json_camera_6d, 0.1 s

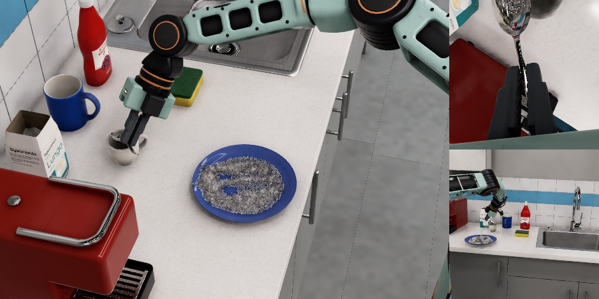R -186 -2 1395, -42 87 25, 83 26 50, 6. Camera 1074, -2 -70 -71
{"arm": {"position": [-0.186, -0.002, 1.395], "rotation": [-0.367, -0.421, 0.829, 0.829, 0.256, 0.497], "gripper": 0.006}}

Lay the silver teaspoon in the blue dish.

{"arm": {"position": [-0.184, -0.011, 1.393], "rotation": [-0.398, -0.285, 0.872, 0.773, 0.407, 0.487], "gripper": 0.000}}
